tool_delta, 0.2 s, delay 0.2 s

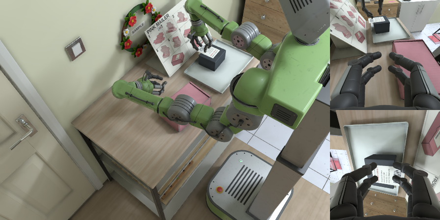R 121 1130 1193, 20 97 -16, -77 26 58, 35, tips 18 -25 146, 18 25 146, -18 26 146, -18 -26 146. L -106 1119 938, 66 53 53, 61 3 -79, 16, tips 18 16 147, 18 -16 147, -18 -16 146, -18 16 147. Base. Camera 1265, -6 82 57, 100 8 0

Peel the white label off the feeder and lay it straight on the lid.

R500500500500500500501t500500500i500500500m500500500r500500500 L500500500500500500499i500500500m500500500r500500500 B514489500
